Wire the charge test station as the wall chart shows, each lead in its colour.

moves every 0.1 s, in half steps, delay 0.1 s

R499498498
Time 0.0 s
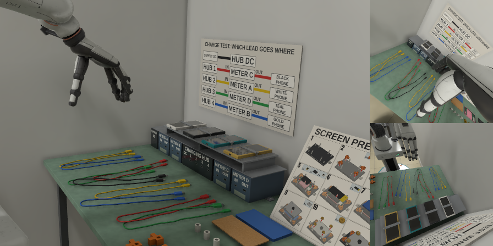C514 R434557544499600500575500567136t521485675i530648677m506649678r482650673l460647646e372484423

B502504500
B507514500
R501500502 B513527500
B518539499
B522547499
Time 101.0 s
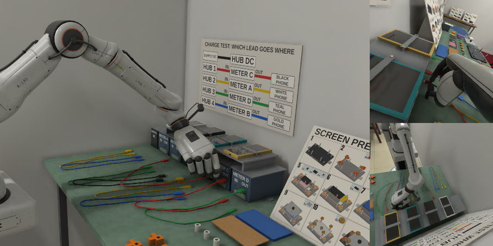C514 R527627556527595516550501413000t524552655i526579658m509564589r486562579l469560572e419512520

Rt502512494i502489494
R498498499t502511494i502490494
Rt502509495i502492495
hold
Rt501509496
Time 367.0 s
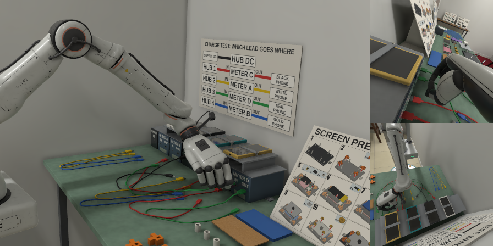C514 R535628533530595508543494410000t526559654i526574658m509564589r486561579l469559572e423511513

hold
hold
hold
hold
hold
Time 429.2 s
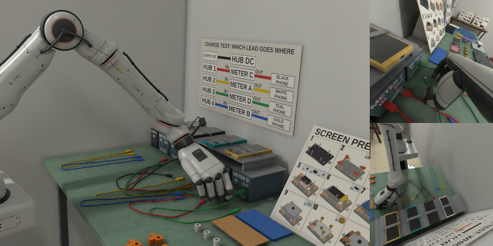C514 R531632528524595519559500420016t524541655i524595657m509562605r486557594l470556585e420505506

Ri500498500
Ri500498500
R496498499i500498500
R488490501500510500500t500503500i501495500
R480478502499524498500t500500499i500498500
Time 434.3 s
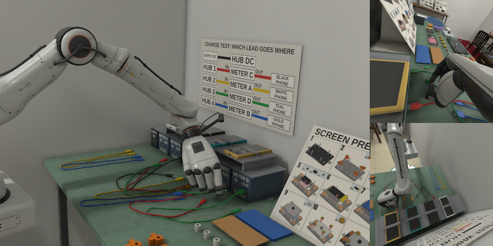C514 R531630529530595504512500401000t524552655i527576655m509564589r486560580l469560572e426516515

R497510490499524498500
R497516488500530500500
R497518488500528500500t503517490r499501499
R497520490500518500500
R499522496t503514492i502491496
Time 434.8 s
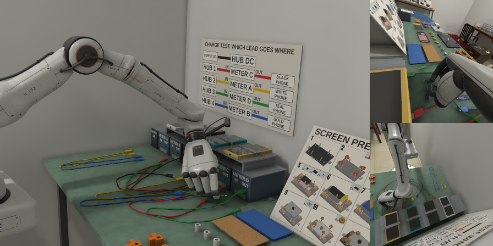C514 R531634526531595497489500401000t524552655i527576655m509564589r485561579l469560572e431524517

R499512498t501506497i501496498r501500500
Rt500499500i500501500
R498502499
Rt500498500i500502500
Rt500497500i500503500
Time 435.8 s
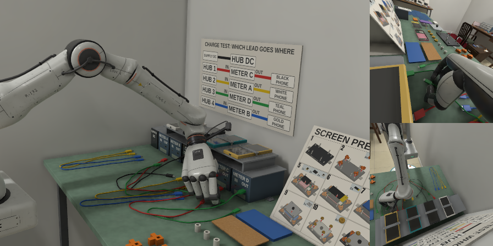C514 R531636526531595497489500401008t525544654i525587656m509561598r486558585l468558575e432524518

Rm500501505r500498504l502497505
Rt499500500r500500503l501498504
Rm499500503r500500503
Rt499501500r500501502l500500502
Rt500502500r500501502l500501502
Rr500501502
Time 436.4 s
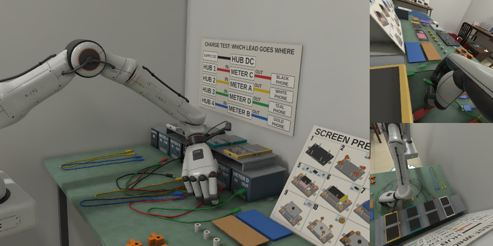C514 R531636526531595497489500401008t524545654i525587656m509561605r486557593l469556584e432524518

hold
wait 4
R500498500499512498500
R501498502499522498500
R501498504500526500500t500501500
R499498502500524500500
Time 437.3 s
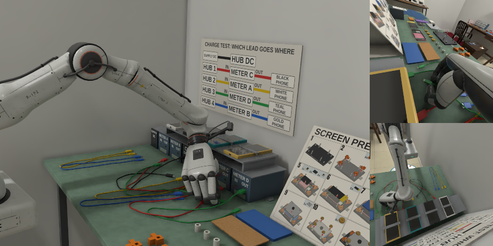C514 R531636526531595494481500402007t524545654i525587656m509561605r486557594l469556585e433527519

R498498501502516499500
hold
hold
hold
Rt500502500i500497500
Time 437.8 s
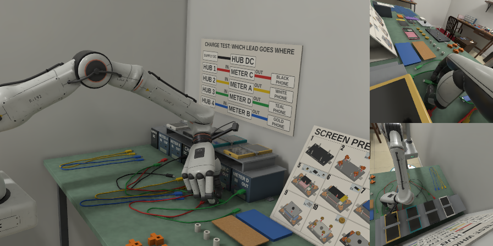C514 R531636527530595491469501405007t524546654i525587656m509561605r486557594l469556585e435532520

Rt500504500i500495500
Rt500504500
Rt500504500i501495500
Rt500503500i501495500
Rt500503500i501495500
Rt501501499i501497498
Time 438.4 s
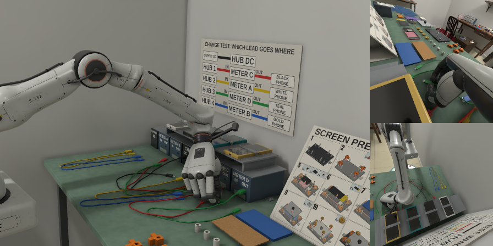C514 R531636527530595491469501405000t524551655i526581658m508561605r486557594l469556585e435532520

Rt501507496i501492495m500500497r500501497l501500497
Rt502513493i502487492m501500495r500500496l501501496
Rt502515492i502486492r500500496
R499496498t502516493i503485492m500500495r500500496l501501496
R499488498m500500495r500500496
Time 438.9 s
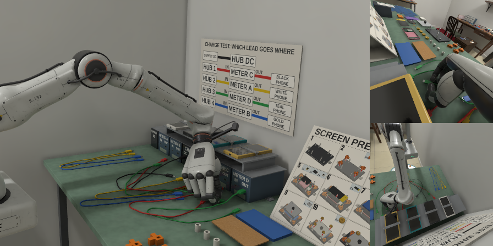C514 R531636527530595491469501405000t524552654i526580656m509562600r486557589l470557580e435532520

R499478498t502513494i503487493r500500496l501501497
R498468499t501508496i501490495m500500496r500501496l500501497
R498468499t501505497i500493496m500500496r499501496l500501497
R500478500t501506497i500495498m500500496r499501496l500501497
R500492500498500501500m500501496r499501496l500501497
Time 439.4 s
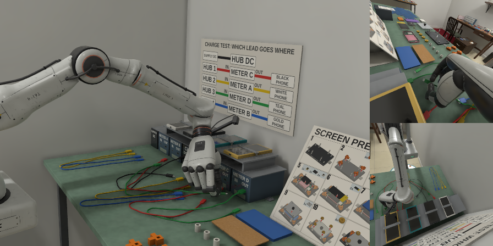C514 R531629527530595491470501405000t524552654i526577655m509562593r486558583l470558576e434529519

Ri501496499m500501497l500501497
hold
Rm500501498r500502499l500500499
R498504499
R498518499
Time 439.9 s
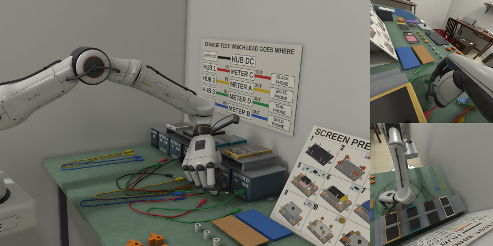C514 R531630527530595490470500405000t525552655i527577656m509563589r486560580l469559572e434530519

R499528498
R499526498
R498516499t501504498i500498499
Rt501500500i500499500
Rt500499500i500501500
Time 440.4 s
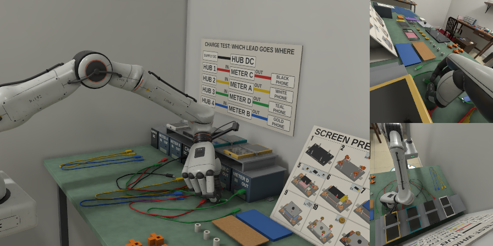C514 R531635527530595490469500405000t525552655i527577656m509564588r486560580l469559572e435532520

Rt500498500i500502500
Rt500498500i500503500
Rt500497500i500503500
Rt500496500i499506501m500499506r500500504l501498504
Rm500499508r500498505
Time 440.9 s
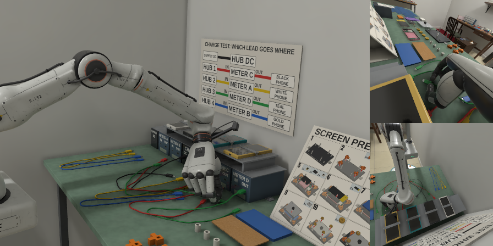C514 R531635527530595490470500405002t525549655i527581656m509564589r486560580l469559572e435532520

Rt500499500m500499508r500496506l501497508
Ri499502500m499500509r500498508l500499505
Rm499500508l500500505
Rm500500507r500501505l501500502
Rm500500503r500500503l501500502
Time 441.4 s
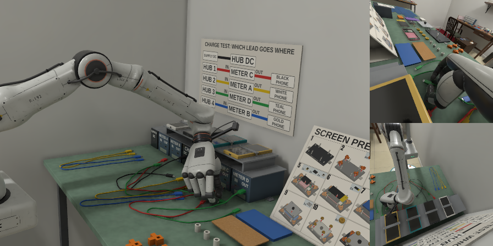C514 R531635527530595490470500405006t525547655i525587657m509562603r486557590l469556581e435532520

Rm500500502r500500503l501500502
Rl500500502
Rl500499502
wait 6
R499500498
R501500498
hold
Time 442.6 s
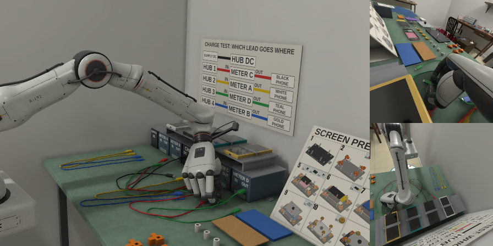C514 R531635527530595490470500405006t525547655i525587657m509561605r486557594l469555585e435532520

hold
Rt500503500i501497500
Rt500505500i501495500
hold
Rt500504500i500495500
Rt500503500i500495500
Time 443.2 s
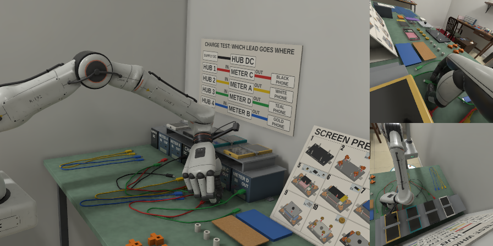C514 R531635526530595490470500405000t525552655i526583657m509562605r486557594l469555585e436532520

Rt500499499i500499499
Rt500502498i500497498m500500499r500500498l501500499
Rm500500497r500500497l501501497
R498496501t500504499i500496499m500500496r500500496
R498486501t501504498i501495498m500500496r500500496l500501497
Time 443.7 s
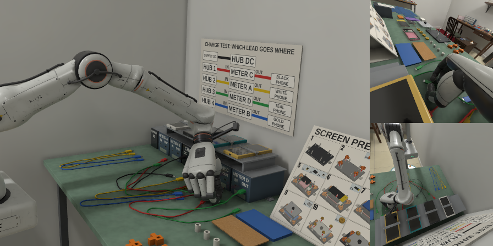C514 R531635526530595490470500405000t524552654i526580656m509562604r486557592l470556583e436532520

R499476498t501505498m500500495r500500496l500500496
R499470498t501506497i501494497m500500496r500500496l500501497
R498470499t501507497m500500496r500501496l501501497
R498480499t501508497i501493497m500500496r500501496l501501497
hold
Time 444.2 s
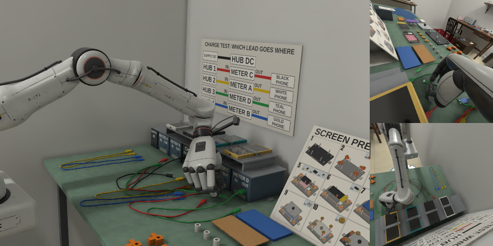C514 R531630527530595491470500405000t525552655i526580657m509562597r486557586l470557578e434530519

R499498498m500500496r499501496l500501497
Rt501508496i502492496m500501496l500501497
R500496500500498500500
R504484507500486500500m500501497r500502498l500501498
R508474512499472498500
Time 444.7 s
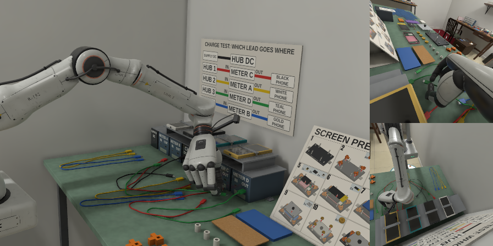C514 R532628527530595491472500404000t525552655i527580657m509563591r486558581l469559573e433528519

R507478509501466498500t501509496m500501499
R503490503501466498500t501510495i501490495r499502499
R501496502499466498500t501512494i501489494
R501498502499466496500t502514493i502487493
R502498499501464496500i503487492
